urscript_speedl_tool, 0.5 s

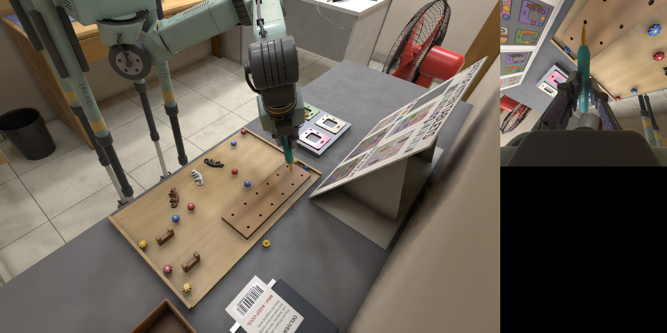R 97 415 488, 22 91 36, -97 25 -4, 18. Base. Camera 520, 2 72 69, 100 -3 0

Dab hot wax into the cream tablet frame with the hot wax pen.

speedl(in_tool([0.149, 0.173, -0.074, -0.22, 0.22, -0.56]), a=5)
rq_move(236)
set_base([0.000, 0.000, 0.000])
